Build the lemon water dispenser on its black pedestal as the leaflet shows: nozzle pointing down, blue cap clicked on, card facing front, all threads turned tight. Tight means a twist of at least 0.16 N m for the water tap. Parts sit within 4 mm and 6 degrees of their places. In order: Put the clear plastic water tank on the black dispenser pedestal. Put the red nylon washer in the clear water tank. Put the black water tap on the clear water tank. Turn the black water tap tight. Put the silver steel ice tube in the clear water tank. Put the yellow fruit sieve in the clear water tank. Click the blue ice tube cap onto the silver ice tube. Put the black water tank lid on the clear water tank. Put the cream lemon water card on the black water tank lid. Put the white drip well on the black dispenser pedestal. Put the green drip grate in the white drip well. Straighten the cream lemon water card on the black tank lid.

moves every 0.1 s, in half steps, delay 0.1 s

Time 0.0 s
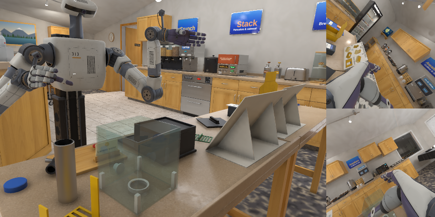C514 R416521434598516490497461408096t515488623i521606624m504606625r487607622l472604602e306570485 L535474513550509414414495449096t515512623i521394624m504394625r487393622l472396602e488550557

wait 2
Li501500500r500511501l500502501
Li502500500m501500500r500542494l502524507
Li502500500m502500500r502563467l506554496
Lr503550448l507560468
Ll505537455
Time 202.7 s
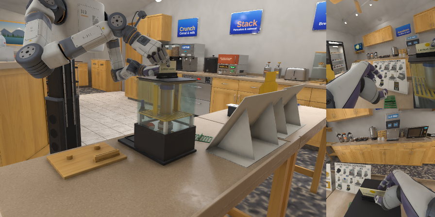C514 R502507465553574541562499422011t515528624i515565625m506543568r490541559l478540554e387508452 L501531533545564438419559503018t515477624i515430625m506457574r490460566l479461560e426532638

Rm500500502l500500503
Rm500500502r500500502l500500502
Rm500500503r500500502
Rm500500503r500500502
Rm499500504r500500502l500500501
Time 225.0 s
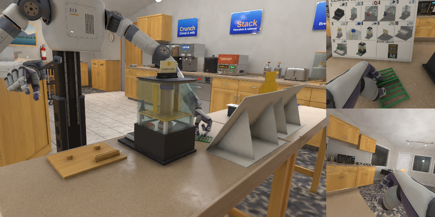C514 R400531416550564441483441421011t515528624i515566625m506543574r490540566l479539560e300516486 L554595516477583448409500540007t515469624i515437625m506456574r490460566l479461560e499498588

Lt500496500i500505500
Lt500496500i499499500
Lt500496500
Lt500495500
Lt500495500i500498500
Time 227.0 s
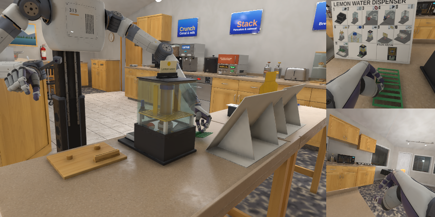C514 R400531416550564441483441421011t515528624i515566625m506543574r490540566l479539560e300516486 L551589517478582448407499538000t511456622i518445624m506456564r490459557l478459552e501494599

L454478509498488499500t510474487i504523488r500499499l500499499
L456486510498488499500e456546569
L459488509498486499500e461536554
L450488508497484501500t511474487r500499499e455536552
L420486513497478501500
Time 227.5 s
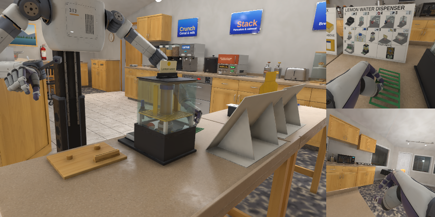C514 R400531416550564441483441421011t515528624i515566625m506543574r490540566l479539560e300516486 L539584519485582445404500526000t511456622i516445624m506455563r490458556l478458551e491505617

L400480519497472501500
L392478524497468501500
L389478522496466502500t513474487
L389482517496468502500
L390484513497466501500e407546516
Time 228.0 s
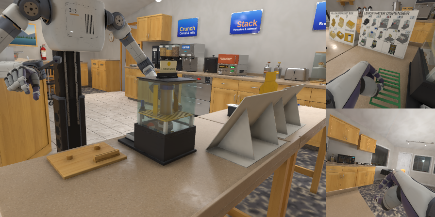C514 R400531416550564441483441421011t515528624i515566625m506543574r490540566l479539560e300516486 L513579525499581441400499500000t512457623i516445624m506455563r490457556l478458551e469518630

L388490505497464501500e402550497
L392494495496462502500e397552480
L394500485496462502500e393552460
L401502477498462503500e395548445
L408506470499462502500e400542434
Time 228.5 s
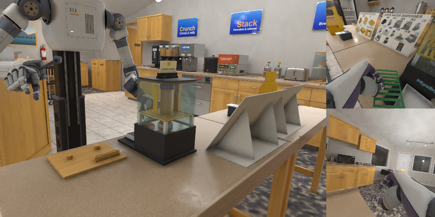C514 R400531416550564441483441421011t515528624i515566625m506543574r490540566l479539560e300516486 L488577524518580443406498467000t513457623i516445624m506455563r490457556l478458551e443530625

L414508464497462501500e414534426
L417510464497462501500e440526424
L426510460496462502500t512473486i505523489e460518418
L438512449496462502500e459514405
L463510439499468502500
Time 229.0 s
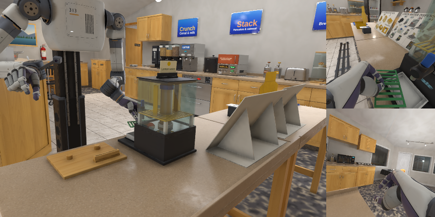C514 R400531416550564441482441421011t515528624i515566625m506543574r490540566l479539560e300516486 L469579515536578450422496437000t515457623i516445624m506455563r490457556l478458551e427536605

L505510437500482500500
L533508440
L543508454
L532504468
hold
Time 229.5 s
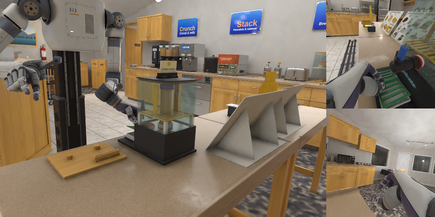C514 R400531416550564441483441421011t515528624i515566625m506543574r490540566l479539560e300516486 L475581502540578453427496431000t518457623i516444625m506455563r490457556l478458551e427536588

L502500497
Lt506474486i505524487
hold
L500500500
hold
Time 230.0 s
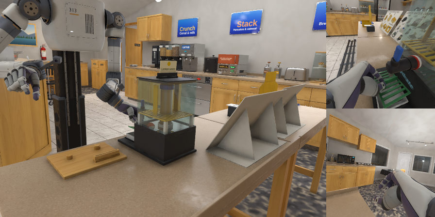C514 R400531416550564441483441421011t515528624i515566625m506543574r490540566l479539560e300516486 L475581501540578453427496431000t518457623i516444624m506455563r490457556l478458551e428536588

hold
L496502500505504492500
L496504500509508482500
L494506498512510474500e511500498
L496506500510510473500
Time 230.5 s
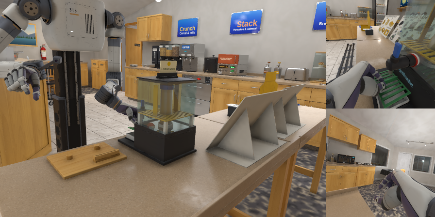C514 R400531416550564441483441421011t515528624i515566625m506543574r490540566l479539560e300516486 L474582501546576455424507435000t518457623i516444624m506455563r490457556l478458551e428536588

L496508500509508478500
L496510500508506484500
L497506501504504490500t505475487
hold
L500502500
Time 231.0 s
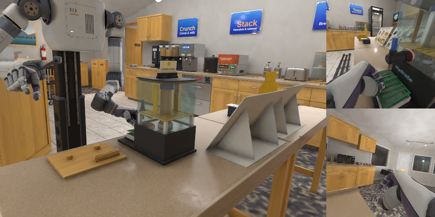C514 R400531416550564441483441421011t515528624i515566625m506543574r490540566l479539560e300516486 L474583501553572456423520439000t517457623i516444624m506455563r490457556l478458551e429536587

hold
hold
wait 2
L501500498
L502504497
L503508492
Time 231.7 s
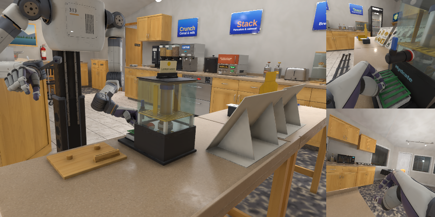C514 R400531416550564441483441421011t515528624i515566625m506543574r490540566l479539560e300516486 L474584501553572456423520439000t517457623i516444624m506455563r490457556l478458551e429536586

L502508494
L501508498
L500506504
L499504509
L499502509t504475487i505525487
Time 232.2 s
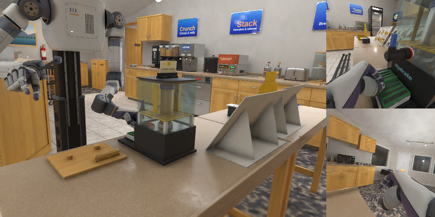C514 R400531416550564441483441421011t515528624i515566625m506543574r490540566l479539560e300516486 L474586501553572456423520439000t517457623i516444624m506455563r490457556l478458551e429536586

L500502507
L501504503503500502500
L500506500506500502500
L501508498507500500500
L501508498507500500500
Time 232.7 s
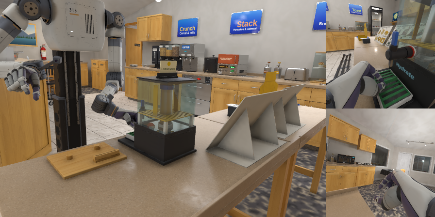C514 R400531416550564441483441421011t515528624i515566625m506543574r490540566l479539560e300516486 L474587502553574458423521440000t517457623i516444624m506455563r490457556l478458551e429536586

L502508497506500502500e509498489
L500508496e514498490
L501504498503500499500e512498493
hold
L500504500502500501500
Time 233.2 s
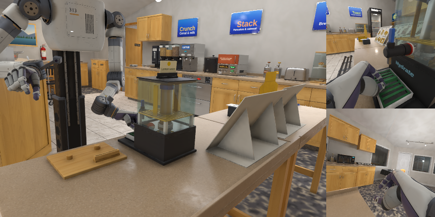C514 R400531416550564441483441421011t515528624i515566625m506543574r490540566l479539560e300516486 L474588501553575461423523441000t517457623i516444624m506455563r490457556l478458551e431536584

hold
hold
L500500500500500500500
Lt503476488i505526487
hold
hold
L500500500
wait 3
Lt503481492i504520491
Lt501493498i501507498
Lt500501500i500499500
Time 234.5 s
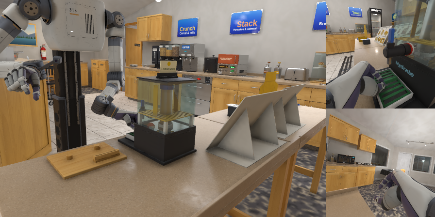C514 R400531416550564441483441421011t515528624i515566625m506543574r490540566l479539560e300516486 L474588501553576461423523440000t517458624i516443625m506455563r490457556l478458551e431536584

Lt500503500i500497500
Lt500505500i500496500
Lt499512500i499492500m500502503r500500503l501502502
Lt498515501i499494500m500501504r500501504l500501503
Lt497516501i499498500m500501508r500502507l500502505
Lt497515502r500501504
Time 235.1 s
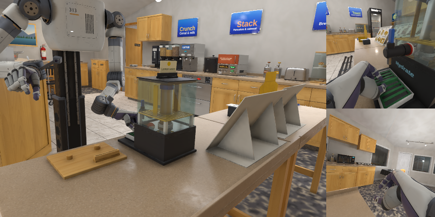C514 R400531416550564441483441421011t515528624i515566625m506543574r490540566l479539560e300516486 L474588501553576461423523440002t517463622i515435625m507456565r490458558l478459553e431536584

Lt496515503m500500503r500500504
Lt496515503m500500502r500500502l500500502
Lt495516503m500500502r500500502
Lt495516503r500500502
Lt494517503m500500502l501500501
L490498501t495533501i500486500r500501501l501500501
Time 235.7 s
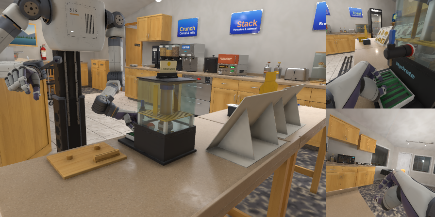C514 R400531417550564441483441421011t515528624i515566625m506543574r490540566l479539560e300516486 L475587502553575461423523440006t517467623i515436625m507457573r490459565l478460558e432536584

L482486510t495544498i500480500
L466478528t494544496i500483500l500500501
L452476550t495523496
L457468568502504497500t499505499
L481452578503510492500t500490502
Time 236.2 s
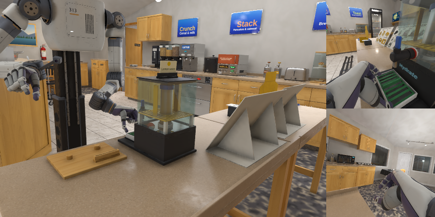C514 R400531416550564441483441421011t515528624i515566625m506543574r490540566l479539560e300516486 L467582508552576461423523441059t512511621i515416625m507457574r490460566l479460559e428537595

L517444577506516487500t502486503e539492598
L553442567507520485500t501484502
L572442558508524484500
L581442551509524482500t501494500
L579442550507524481500e582460580
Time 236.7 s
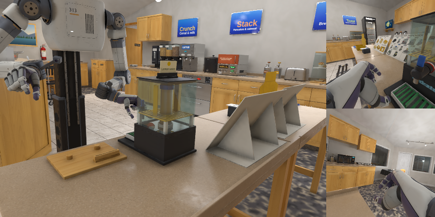C514 R400531416550564441483441421011t515528624i515566625m506543574r490540566l479539560e300516486 L477568526554572456417535456040t514492624i515416625m507457574r490460566l479460559e442532619

L578442549507522481500e585452578
L579440550507522481500e585440578
L582442550509524482500e582428576
L577444547508522484500e578422571
L569450544507520485500
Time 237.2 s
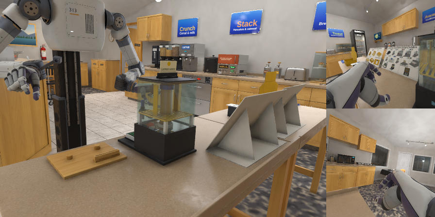C514 R400531416550564441483441421011t515528624i515566625m506543574r490540566l479539560e300516486 L497553538555567450417550476039t515491624i515416625m507457574r490460566l479460559e463516638

L557458536506516487500
L546466529505514489500
L529478518502510494500
L515490510
hold
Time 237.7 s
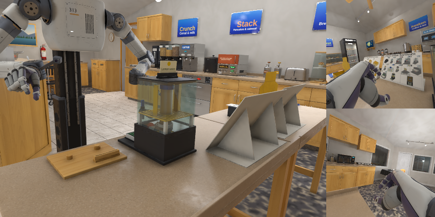C514 R400531416550564441483441421011t515528624i515566625m506543574r490540566l479539560e300516486 L509544545554564446419558488039t515491624i515416625m507457574r490460566l479460559e473503647

hold
hold
hold
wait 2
L515494495507500504500t500495500i500506500
L530488490511502512500
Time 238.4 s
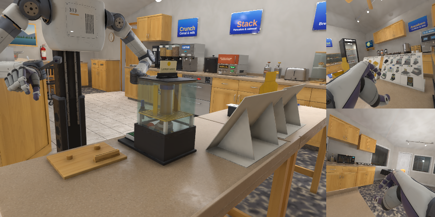C514 R400531416550564441483441421011t515528624i515566625m506543574r490540566l479539560e300516486 L510544545554566447419557489037t515490624i515417625m507457574r490460566l479460559e473503646

L547478485517502518500i500505500
L556476483521502523500t500496500i500505500e549460486
L563472479523504527500i500505500
L565472475524506529500t500496500i500505500
L557476470523510531500t500496500i500504500
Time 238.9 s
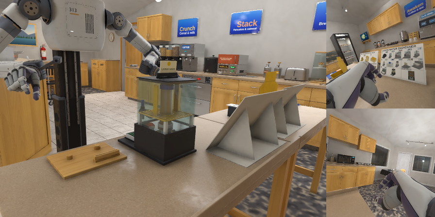C514 R400531416550564441483441421011t515528624i515566625m506543574r490540566l479539560e300516486 L523539541537583459409541500026t515483624i515426625m507457574r490460566l479460559e485493643

L548480466517512532500t500496500i500504500
L535484460515514533500t500496500i500504500
L523490456509516534500t500496500i500504500
L514494452505518534500t500496500i500504500
L505498451500518533500t500496500i500504500
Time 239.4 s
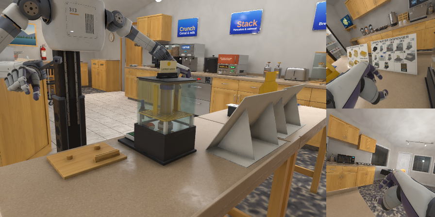C514 R400531416550564441482441421011t515528624i515566625m506543574r490540566l479539560e300516486 L531536531507594466402513516018t515477624i515432625m507457574r490460566l479460559e493490634

L497496448497520534500t500496500i500505500
L495494445494522532500t500496500i500505500
L494484442489524529500t500496500i500505500
L495476440487526525500t500496500i501505500
L498462440483526520500t500496500i501505500
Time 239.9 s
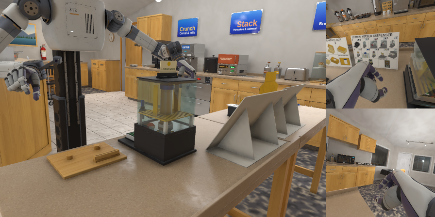C514 R400531416550564441482441421011t515528624i515566625m506543574r490540566l479539560e300516486 L529533516475589462407489536008t515471624i516439625m507457574r490460566l479460559e497491625

L498454440478528517500t500496500i501505500
L497446441474526512500t500496500i500505500
L498442444473526509500t500496500i500505500
L498438444471526508500t499496500i500505500
L499438445471526508500t500496500
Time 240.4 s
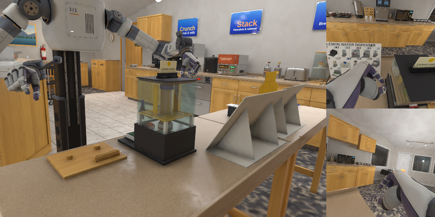C514 R400531416550564441482441421011t515528624i515566625m506543574r490540566l479539560e300516486 L527519501456576453420490559000t515465624i516447626m507457574r490460566l479460559e500492615

L495440440471524505500t500496500
L490446437472524506500t500496500
L473472438481518504500t500496500i500501500
L461496442489510502500t500495500
L456514453t500499499i500503499e496514473
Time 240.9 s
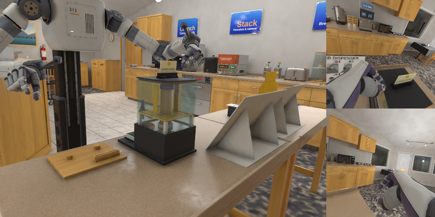C514 R400531416550564441483441421011t515528624i515566625m506543574r490540566l479539560e300516486 L522508485444565448432499573000t515461625i516448626m507457574r490460566l479460559e500496603

L467514467497500501500t500494498i501508498m500499499r500500499l500500499
L480510483t500496498i501506498m500500497r500500497l500500498
Ll500500497
Lt500495499i500503499m500500497r500500497
Lr499499499
Lt500495499i500501500m499500500
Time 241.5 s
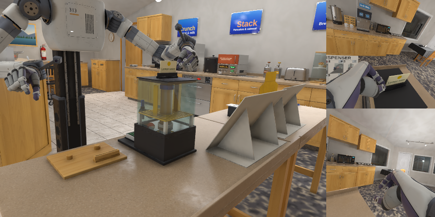C514 R400531416550564441483441421011t515528624i515566625m506543574r490540566l479539560e300516486 L517510481444564447432500573000t515462625i517451625m507456570r490460562l478460556e500497600

Lt500496499i500501500r500499501l501500501
Lt501495498i501503499m500500501r500500501
Lt501495498m500500499r500500499l501500500
Ll500500499
Lt500496499i500502499
hold
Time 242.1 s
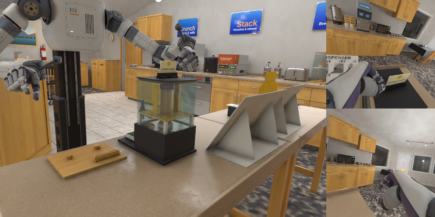C514 R400531416550564441483441421011t515528624i515566625m506543574r490540566l479539560e300516486 L517510481444564447432500573000t515462625i517451625m506457570r490459562l479460556e500497600

Lt500497499i500501500m500500501
Li500499500r500500501l500500501
Lm500500502
Lt500495498i500501499m500500501
Lt500496499
hold
Li501500500m500500499
hold
Lt500496498i500499500
hold
Lm500500501
Lt500495499i500500499m500499500r500500499l501500499
Lt501495499m500500499
L497500498m500500498r500499498
L494500494l500500499
L493500493i500499500
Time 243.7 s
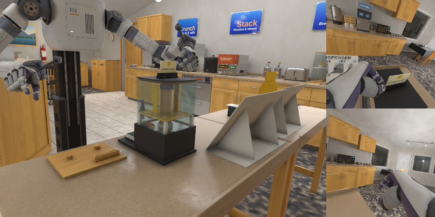C514 R400531416550564441483441421011t515528624i515566625m506543574r490540566l479539560e300516486 L517510481444564447432500573000t515462624i518451625m506457569r490459561l479460556e499497600

L493500493t500496499
L492500495
L493500496t500496498
hold
hold
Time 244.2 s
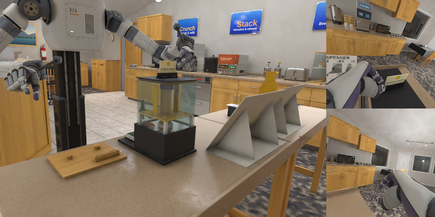C514 R400531416550564441483441421011t515528624i515566625m506543574r490540566l479539560e300516486 L515510479444564447432500573000t514462624i518451625m506457569r490459561l478460555e499498599

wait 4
Lm500500499
hold
hold
Rt500490500i500510500 L514494511t500498499i500497500
Rt500481500i500519500 L529488528t500510501i499484503m500500502r500501502l500500501
L542484550500496500500t500525501i498469503m500500505r500502503l501501502
L541486566500490500500t500529500i498465501m500500506r500501505l501501503
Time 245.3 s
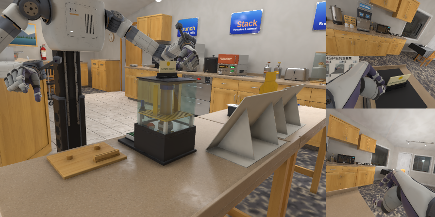C514 R400531416550564441483441421035t515513624i515582625m506543574r490540566l479539560e300516486 L520508484444564447431500572009t514473625i517439628m506457570r490460563l479461556e500496603

L531490586500482500500i499474499r500500502
L519494600500474500500t500509499i499485497r500500502l500500502
L508500607500470500500i499495498r500500501
L502502605500468500500i500500499
L499504606500466500500t500499500
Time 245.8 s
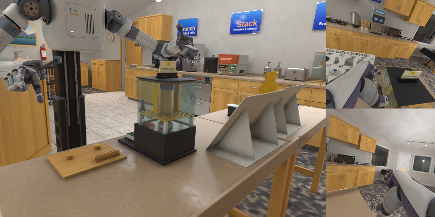C514 R400531416550564441483441421040t515509624i515584625m506543574r490540566l479539560e300516486 L526507508458564436417500555043t514493624i515413626m506457574r490460566l479461559e497488630

L498504600500468500500i500501500
L499502592499472502500i500501500
L500502578499474502500e484384570
L498502558502480501500e492396542
L495504535502490501500t501499501i500501500e494438520
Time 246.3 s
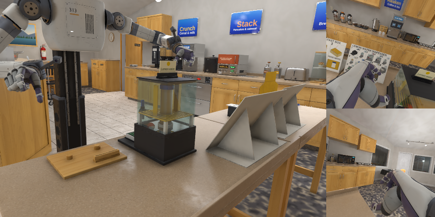C514 R400531417550564441483441421040t515509624i515584625m506543574r490540566l479539560e300516486 L526507530475564427406501533041t514492624i515415626m506457574r490460566l479461559e491463651

L497504524501492503500
L502502520499494502500e487500513
L501502513e492500509
L501500506e497498505
hold
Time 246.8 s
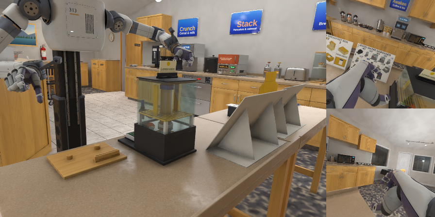C514 R400531416550564441483441421040t515509624i515584625m506543574r490540566l479539560e300516486 L526508534477564426404500530039t515491625i515415626m506457574r490460566l479461559e489461654

hold
hold
hold
hold
hold
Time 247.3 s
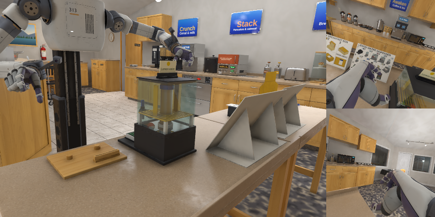C514 R400531416550564441483441421040t515509624i515584625m506543574r490540566l479539560e300516486 L526508534477564426404500530039t515491625i515415626m506457574r490460566l479461559e489461654

hold
hold
hold
hold
hold
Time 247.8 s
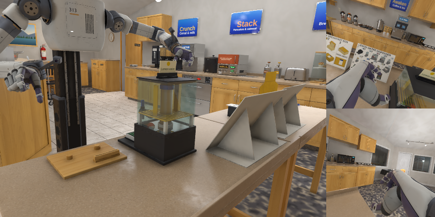C514 R400531416550564441483441421040t515509624i515584625m506543574r490540566l479539560e300516486 L526508534477564426404500530039t515491625i515415626m506457574r490460566l479461559e489461654

done
